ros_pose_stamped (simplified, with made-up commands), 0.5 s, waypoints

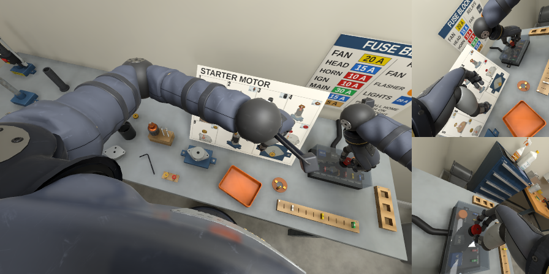R 496 -341 99, -1 0 -100, -26 -97 0, 16, tips 14 29 124, 27 65 126, 4 57 123, -10 43 56, -22 42 51. L 377 -49 254, 0 0 -100, -90 43 0, 44, tips 15 -17 124, 24 -77 125, 6 -77 125, -10 -40 66, -22 -39 60. Base. Head 23 63. Camera 107 25 708, 42 18 -89, 39 -92 0
right_pose: {position: {x: 0.4958, y: -0.3413, z: 0.0991}, orientation: {x: 0.992, y: -0.129, z: -0.004, w: 0.002}}
right_gripper: {position: 0.0165}
right_thumb: {thumb_x: 0.0136, thumb_y: 0.0295, thumb_z: 0.1235}
right_index: {index_x: 0.0268, index_y: 0.0649, index_z: 0.1255}
right_middle: {middle_x: 0.0042, middle_y: 0.0570, middle_z: 0.1232}
right_ring: {ring_x: -0.0099, ring_y: 0.0434, ring_z: 0.0557}
right_little: {little_x: -0.0218, little_y: 0.0417, little_z: 0.0511}
left_pose: {position: {x: 0.3774, y: -0.0493, z: 0.2541}, orientation: {x: -0.532, y: 0.847, z: -0.002, w: 0.000}}
left_gripper: {position: 0.0444}
left_thumb: {thumb_x: 0.0150, thumb_y: -0.0172, thumb_z: 0.1240}
left_index: {index_x: 0.0241, index_y: -0.0766, index_z: 0.1255}
left_middle: {middle_x: 0.0061, middle_y: -0.0766, middle_z: 0.1251}
left_ring: {ring_x: -0.0097, ring_y: -0.0403, ring_z: 0.0660}
left_little: {little_x: -0.0215, little_y: -0.0392, little_z: 0.0597}
base: {forward: 0.0000, left: 0.0000, turn_left: 0.000}
head: {pan: 0.398, tilt: 1.099}

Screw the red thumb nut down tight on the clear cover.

right_pose: {position: {x: 0.4985, y: -0.3419, z: 0.0993}, orientation: {x: 0.991, y: -0.136, z: -0.002, w: 0.000}}
right_gripper: {position: 0.0456}
right_thumb: {thumb_x: 0.0152, thumb_y: 0.0163, thumb_z: 0.1245}
right_index: {index_x: 0.0255, index_y: 0.0755, index_z: 0.1255}
right_middle: {middle_x: 0.0057, middle_y: 0.0791, middle_z: 0.1251}
right_ring: {ring_x: -0.0099, ring_y: 0.0415, ring_z: 0.0607}
right_little: {little_x: -0.0208, little_y: 0.0389, little_z: 0.0554}
left_pose: {position: {x: 0.3782, y: -0.0499, z: 0.2541}, orientation: {x: -0.529, y: 0.849, z: -0.002, w: 0.000}}
left_gripper: {position: 0.0442}
left_thumb: {thumb_x: 0.0151, thumb_y: -0.0181, thumb_z: 0.1241}
left_index: {index_x: 0.0240, index_y: -0.0767, index_z: 0.1255}
left_middle: {middle_x: 0.0060, middle_y: -0.0767, middle_z: 0.1252}
left_ring: {ring_x: -0.0097, ring_y: -0.0401, ring_z: 0.0658}
left_little: {little_x: -0.0215, little_y: -0.0395, little_z: 0.0593}
base: {forward: -0.0001, left: 0.0000, turn_left: -0.001}
head: {pan: 0.397, tilt: 1.099}
